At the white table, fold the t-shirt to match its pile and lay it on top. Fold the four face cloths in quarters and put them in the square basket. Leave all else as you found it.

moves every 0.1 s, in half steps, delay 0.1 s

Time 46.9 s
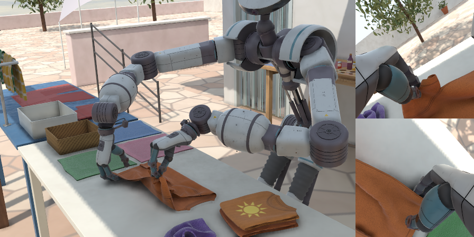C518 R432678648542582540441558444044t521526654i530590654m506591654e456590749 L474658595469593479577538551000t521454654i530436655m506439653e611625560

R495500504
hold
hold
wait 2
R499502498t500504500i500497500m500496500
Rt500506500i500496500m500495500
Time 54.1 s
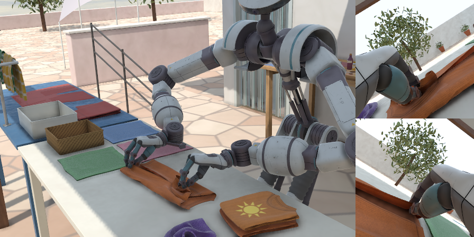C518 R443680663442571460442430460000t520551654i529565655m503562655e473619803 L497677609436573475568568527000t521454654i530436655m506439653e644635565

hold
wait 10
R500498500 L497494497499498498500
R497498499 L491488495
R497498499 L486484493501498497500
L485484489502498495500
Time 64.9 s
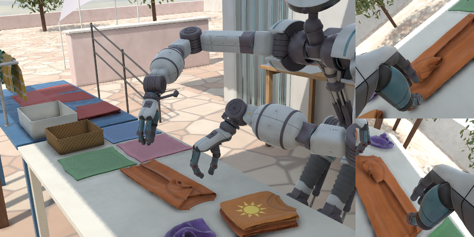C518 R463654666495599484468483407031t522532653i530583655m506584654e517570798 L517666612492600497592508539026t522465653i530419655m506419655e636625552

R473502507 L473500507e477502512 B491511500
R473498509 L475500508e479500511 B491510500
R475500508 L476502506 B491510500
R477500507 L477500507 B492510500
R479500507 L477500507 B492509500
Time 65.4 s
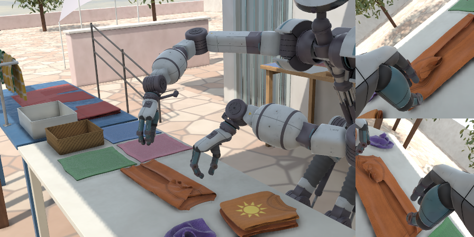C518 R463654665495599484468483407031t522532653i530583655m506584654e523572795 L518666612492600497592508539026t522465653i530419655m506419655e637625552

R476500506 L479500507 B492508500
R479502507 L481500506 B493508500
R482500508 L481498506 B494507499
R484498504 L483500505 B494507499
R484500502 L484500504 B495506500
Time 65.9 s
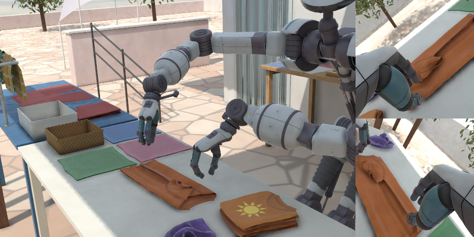C518 R463654666495599484468483407031t522532653i530583655m506584654e528573792 L517666612492600497592508539026t522465653i530419655m506419655e638625553

R486502504 L488500503 B496505500
R488502503 L488500503 B496505500
R489502505 L489500505 B496504500
R493498503 L493500503 B497503500
R494498502 L494500500 B498503500
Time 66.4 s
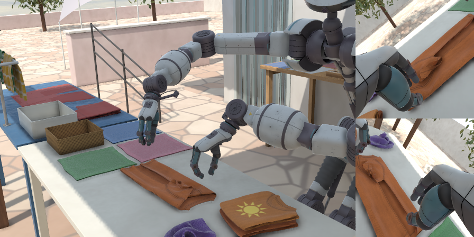C518 R463654666495599484468483407031t522532653i530583655m506584654e531574791 L518666612492600497592508539026t522465653i530419655m506419655e638626554

R496500500 L496500500500498500500 B498502500
L497500499
R498500501 L499500503
hold
hold
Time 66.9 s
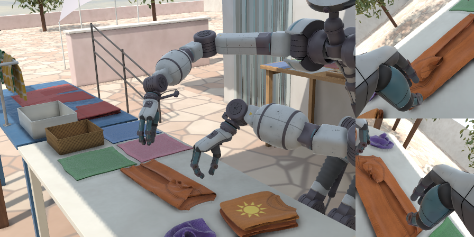C518 R463654666495599484468483407031t522532653i530583655m506584654e532574790 L518666612492600497591508540026t522465653i530419655m506419655e638626554

hold
hold
R497502499502494499500 L498500494500498500500
R495506498504488498500 L495500489501496497500
R491512495506482500500 L491502484501494497500
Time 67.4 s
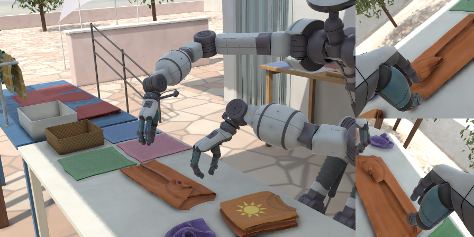C518 R463654666496599485472484405031t522532653i530583655m506584654e531576789 L517666611493600497591508541026t522465653i530419655m506419655e638626554

R489516494506476500500 L489502479501490497500
R488520492508470499500 L487502473501488497500
R488524492508468499500 L484502472501486497500
R488528492508466499500e482520447 L483506470503486497500
R488534492509466501500 L482508468503484497500
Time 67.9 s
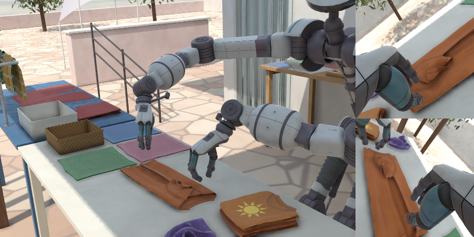C518 R460660664500600491500491400031t522532653i530583655m506584654e527582778 L514667604496600498586504551026t522465653i530419655m506419655e636626556

R489536489510466502500 L482510466501482497500
R491542493509466501500 L481514469501482497500
R489542494507464501500 L477518466501482497500e482500510
R491546493507466501500 L476524464501480497500e481500512
R492546492507472501500 L479532470499480498500e485508515
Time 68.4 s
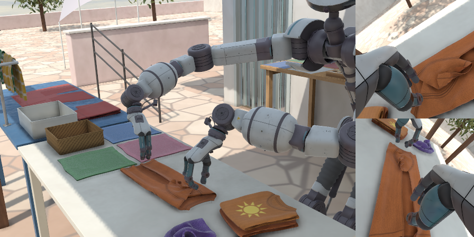C518 R457671662501600497532497405031t522532653i530583655m506584654e523590761 L508672595500600500576500565026t522465653i530419655m506419655e632626559

R496544495505478502500 L484536476500484500500e487512516
R497542499503488503500 L492536486500492500500
R497534499503496501500 L498528496
R500526500 L501522502
R501518502e500502494 L500518500
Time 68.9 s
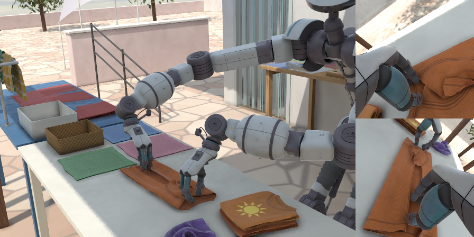C518 R457681662500600500543500410031t521533653i530583655m506584654e522596752 L506680592500600500571500571026t522465653i530419655m506419655e630629562

R500510500 L500510500
R500504500
hold
hold
hold
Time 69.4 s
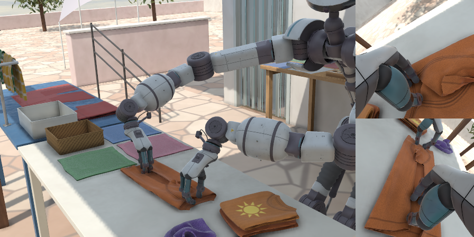C518 R457682662500600500542500409030t521533653i530583655m506584654e522595752 L506681592500600500571500571026t522465653i530419655m506419655e630630562

hold
R507502501500502500500 L501506497500502500500t499500501
R517504504500506500500 L502506495500506500500
R525504507498510501500 L502506490500508500500
R527504508498510501500 L502506488498510501500
R532504508499512498500 L504506488498512501500
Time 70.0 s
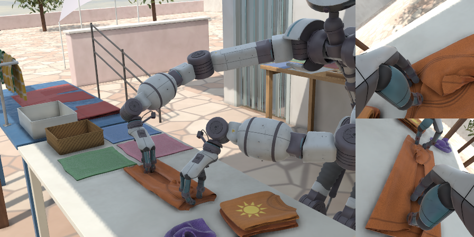C518 R461683663499600500537500407030t521533653i530583655m506584654e523594760 L506681591500600500575500567026t522465654i530419655m506419655e632629560

R534504508499512498500 L503506486500514500500
R537502511499514498500e509486548 L501506487500514500500t499500499
R537502511499514498500e512484549 L500506489500514500500
R537504511499514498500e510488544 L500506489500514500500
R535504511499514498500t501500500e511490543 L499506492500514500500
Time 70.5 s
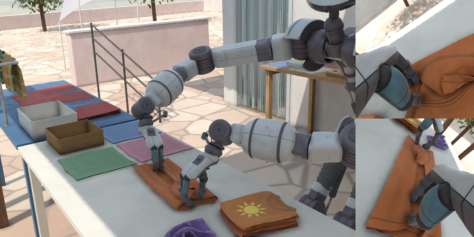C518 R472683666500600500523500403030t520533653i530583655m506584654e526590772 L506681588500600500583500555026t522465653i530419655m506419655e635628557

R534504510500514500500t502500500e512488540 L497506493498514501500
R532502510498512501500e511488537 L495506493498514501500t498500500
R528502510497512499500 L496506495500512500500
R525504509499512498500 L497506497500512500500
R522504506499510498500 L496506495500510500500
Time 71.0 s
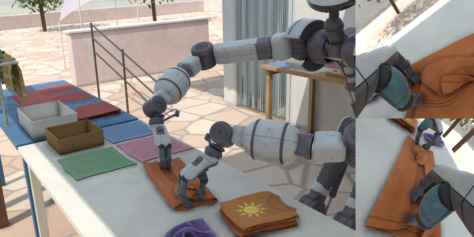C518 R480683668500600500512500401030t522533653i530583655m506584654e529587781 L505681587500600500589500545026t521465653i530419655m506419655e636626556

R518502506499506498500t501499500 L497506497500508500500
R508502503500504500500 L497506497
hold
R499502498t501499500
Lt500499501
R500502500 Li500499500
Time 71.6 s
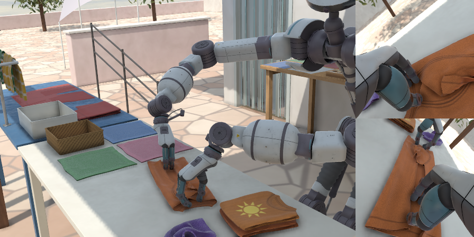C518 R482683669500600500509500400030t522533653i530583655m506584654e529586784 L504681587500600500590500543026t520466653i530419655m506419655e636626556

R508504503500504500500 L499506498500504500500t501499500
R518504506500508500500 L497506497500508500500
R524502505500510500500 L494506496498512501500
R526504506499512498500 L492506497499512503500
R531504507499512498500i500500499 L492506497501512502500
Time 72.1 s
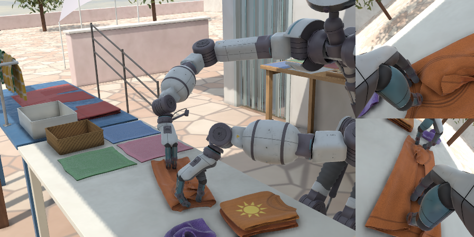C518 R487683670500600500502500400030t522533653i530583655m506584654e531585788 L503681587500600500593500536026t521466653i530419655m506419655e636625555

R533502506500514500500e509484522 L493506499500514500500
R535502505500514500500t500499501e508478520 L490506498500516500500
R536504504499516498500i500501500e508480518 L490506498500516500500
R538504504499516498500t500504499i500499500m500499499 L488506498500516500500
R540504503500516500500t501509498i500496499m500497499 L488506498500518500500e496490495
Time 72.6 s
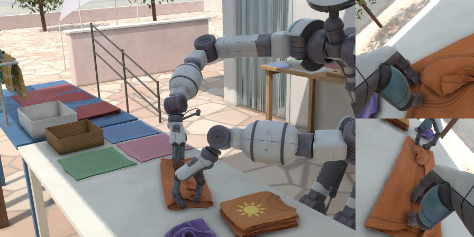C518 R498683672500600500486500401028t521535653i530583654m506583654e533580793 L500681587501600500598499521027t521466653i530419655m506419655e635623555

R541504500500518500500 L487506499501518502500e496488495
R543502499499518498500t501504499i500497500 L487506499501518502500t501498500i500501500
R544502497499518498500t501500500 L487506501500520500500
R544502497500520500500t500498501i500500501 L487506499500520500500
R543502495500520500500t500497501i500501500 L483506501501520502500i500499500
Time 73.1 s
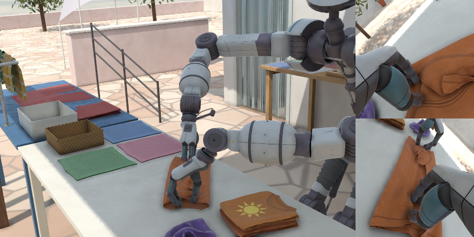C518 R508683672500600501470501404020t521540652i530580654m506581653e536580797 L497681587501600500600499505026t522465653i530420655m506419655e633620555

R542502491500520500500t500497501i500501500m500500501 L484506502501520502500
R543502489500520500500 L484506502499520503500t500499499
R544504486500520500500t501498501e501520497 L483506501498522501500t499499499
R543504484499522498500t501498501e498518494 L483506501500522500500
R542504482499522498500i500501501e495520489 L483506501501520502500t499499500
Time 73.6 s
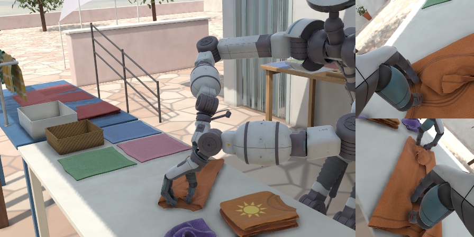C518 R521683668500600500450500413023t521537653i530581654m506581654e536585798 L492681587500600500599500483026t522465653i530419654m506419655e629619557

R544504480500520500500e493524483 L484506502501520502500
R542504476500520500500m500499500e490524476 L481506501500522500500
R540506472500522500500i500499500e488526470 L483506501500522500500
R540504470500522500500e485526465 L483506501500522500500
R542504470500520500500m500499500e483526459 L486506502501520502500
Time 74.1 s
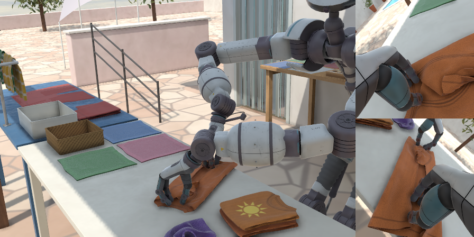C518 R532682661500600500434500425023t521537653i530581655m506580654e534591791 L488681588500600500593500464026t521465653i530419654m506419655e623617561

R542506470500520500500e483528455 L488506503501520502500
R539504469500520500500t501500500e484528450 L490506502500520500500t500500501
R538506467500520500500e482528447 L490506502500520500500
R536506466502520499500 L490506502500520500500
R535504464502518499500 L490508502500520500500t499499500
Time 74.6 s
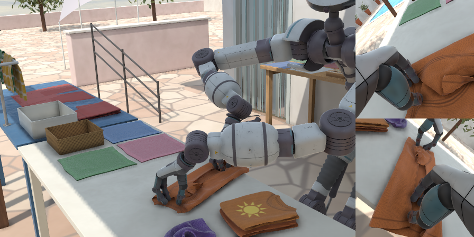C518 R542682654500600500422500437022t520537653i530581655m506579654e529598778 L486681589500600500586500449026t522466654i530419654m506419655e618617565

R532506463502518499500 L491508499500518500500
R528504464500516500500 L492508501500516500500
R527504465500516500500e490522435 L492508501500516500500t498499499
R526506468502516499500e490520435 L494508502500516500500
R523506467502516499500e493522436 L494506502501516502500
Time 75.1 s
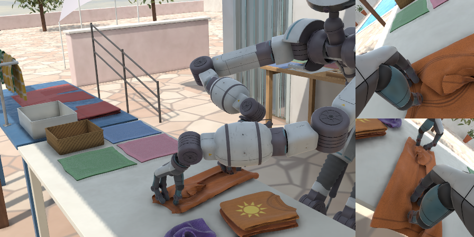C518 R550682644500600499413500450022t521537653i530581655m506579654e526605762 L484681590500600500577499436025t521465653i530419654m506419655e613617570

R521504467503514501500e496524439 L494506500501516502500t499500500
R519504468501512502500e498520444 L494506500500514500500
R518504471500512500500e499518451 L496506502502512499500
R515504474502510499500e500518454 L496506502500512500500
R514506477502508499500e501516461 L497506499500510500500
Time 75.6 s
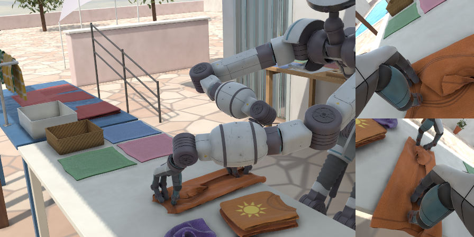C518 R555682636500600500408500461022t521537653i530581655m506579654e525610748 L483681590500600500568500427026t521465653i530419654m506419655e609616574

R509504485500506500500
R502504495
Lt499500500
hold
Li500500501
R497500499t501498500m500501500 L500502500t499504500i500496501m500497500
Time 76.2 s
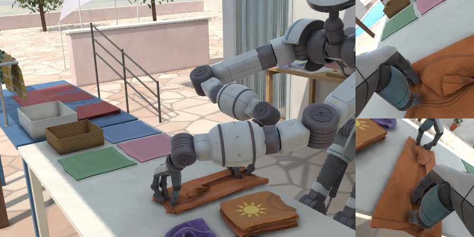C518 R556682635500600499407500464022t521537653i530581655m506579654e526611744 L483681590500600500566500425026t521465653i530419655m506419655e608615575

R498492501t501494500i500505500m500505500 L500496500t499509500i500492500m500493500
R498482501500498500500t501489500i500510500m500510500 L501486497500498500500t500513500i500487500m500490500
R498474501500496500500t500488500i500510500m500511500 L501476497500496500500t500513500i500487500
R497470499 L504474498500492500500t501505500i500495500
R496472500502496499500i500503500e494476500 L506478498500490500500t501500500i500501500
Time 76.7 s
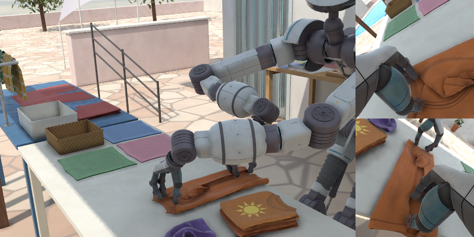C518 R556676635500600500408500462047t521524653i530591655m506592654e525609745 L484676590500600500570500428052t521479653i530405655m506408655e610614572

R488474496502494499500 L506482493501488502500t501498500
R476474490500492500500 L506482493501484502500t500498500
R464474487500490500500 L508484492502480499500
R448472485500488500500e493466520 L509482490500478500500
R437474483500488500500e494464522 L510484487500474500500e529488466
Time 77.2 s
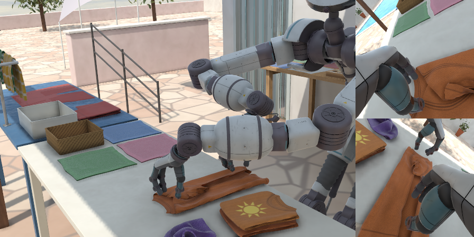C518 R546669631500600501411500454048t521524653i530592655m506592654e523601748 L486671587500600500581500442048t521476653i530407655m506408655e616613565

R428476478498486501500e496468521 L512486486501470502500
R422480474498486501500e497472519 L513486484501470502500
R419484473500486500500e497476514 L513490484500470500500
R421490472500486500500e497482508 L510494487502470499500
R424494473498486501500e498486505 L511500489502470499500
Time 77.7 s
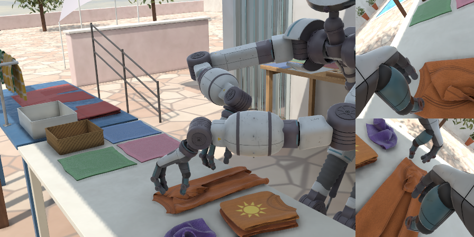C518 R527665625500600501418501443048t521524653i530592655m506592654e522594752 L488668584500600500594500465048t521476653i530407655m506408655e624611557

R426498474498488501500e498490501 L511502489500470500500
R428500474498488501500e498492496 L511500489498470501500
R431504475498488501500e499496492 L511502491500470500500
R430504473498488501500e497496488 L511502491501470502500
R430504473498490501500e498496484 L511504489500472500500
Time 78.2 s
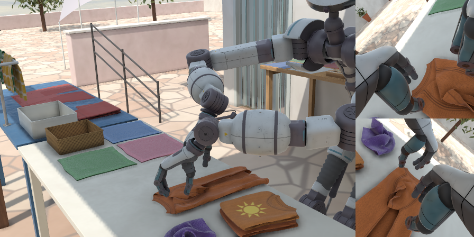C518 R507665618500600501425501434048t521524653i530592655m506592654e521591750 L491668581500600500600500493048t521476653i530407655m506408655e629611553

R433506474498490501500e499498481 L510506492500474500500
R437504474498492501500e498498479 L507502495500476500500
R445510477498492501500e498504475 L507508497500480500500
R448510479501494502500e499504477 L506506498500484500500
R450510480499496503500e500502474 L503504497500486500500
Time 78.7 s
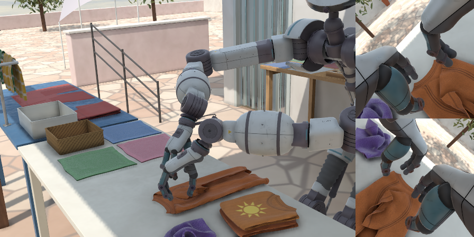C518 R489667611500600501431501428048t521524653i530592655m506592654e521591743 L493670579499600501599500516048t521476653i530407655m506408655e631612552

R458516478498496501500 L502512499499488498500
R464522482498496501500 L502516499499492498500
R470526484500496500500 L501518502500494500500
R473526487 L500516500498494501500
R478520488 L500512500498496501500
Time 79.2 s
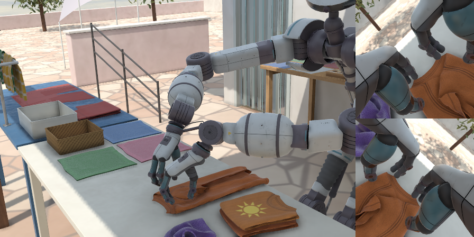C518 R481673606501600501433501426048t521524653i530592655m506592654e521594736 L494673579500600500597500523048t521476653i530407655m506408655e630614554

R484518492 L500510500500496500500
R489512494 L501506502
hold
hold
hold
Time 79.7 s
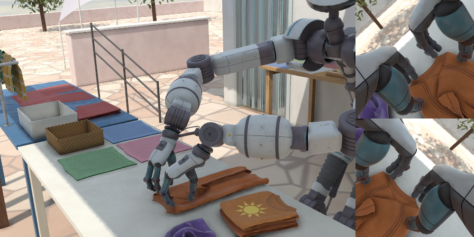C518 R478676605500600500433500426048t521524653i530592655m506592654e522595734 L494675579500600500597500525048t521476653i530407655m506408655e630615554

R498504501 L500504500
R498510501500498500500 L498510501
R496518502 L496516502
R496522502 L494518502
R498522501e501506497 L496520502
R500520500e501504497 L500520500
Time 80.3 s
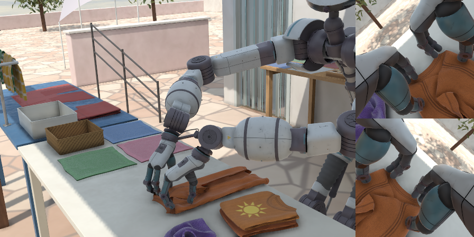C518 R478680605500600500434500425048t521524653i530592655m506592654e522597734 L493678579500600500597500525048t521476653i530407655m506408655e630617555

R500516500e501506497 L502516499
R500514500e501506497 L500510500
hold
Rt500500501
hold
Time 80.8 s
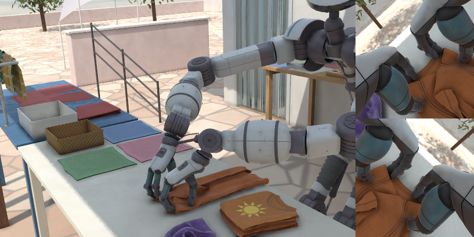C518 R478683605500600500434500425048t521524653i530592655m506592654e522598733 L493681580500600500597500525048t521476653i530407655m506408655e630618556

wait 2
Lt501501501
hold
Rt500503500i500498500m500499500 Lt501499501i500503500m500502500
R503504501t500506500i500495500m500495500 L504508500t501496500i500507500m500505500
R506504504i500495500 L507508501t501494500m500505500
R506504504t500506500i500495500m500495500 L508508503t501494500i500507500m500506500
R506506504t500506500i500495500m500495500 L509508505t501495500i500507500m500506500
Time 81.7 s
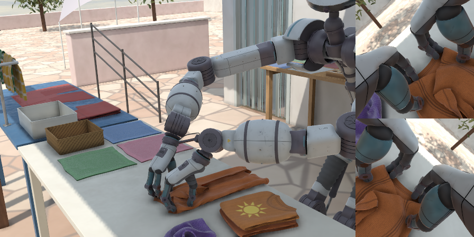C518 R479682606500600500434500425039t521528654i530588655m506588654e522598734 L494680580500600500597500525038t521472653i530414655m506413655e630618555

R509506505t500505500i500495500m500495500 L509508505t501495500i500507500m500506500
R509504505t501506500i500495500m500495500 L507508506t501496500i500507500m500506500
R507506506t501505500i500495500m500495500 L507508506t501496500i500507500m500506500
R507506506t501505500i500495500m500495500 L509508505t501496500i500507499m500506499
R509506505t501505500i500494500m500495500 L509506507t502496500i500508499m500506499
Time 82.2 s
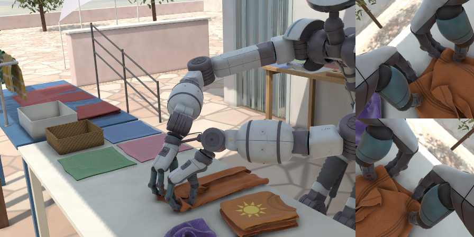C518 R481682607500600500434500425023t520537653i530580655m506580654e522598736 L496681581500600500597500525020t520463653i530424655m506422655e632619554

R508506503t501505500i500494500m500495500 L507506506t501497501i500507500m500505500
R505506502t501504500i500494500m500495500 L503506503t501497500i500505500m500505500
Rt501504500i500494500m500495500 L503506501t501496500i500506499m500505500
Rt501505500i500494500m500494500 Lt501495500i500507499m500506500
Rt501505500i500493500m500494500 Lm500506500
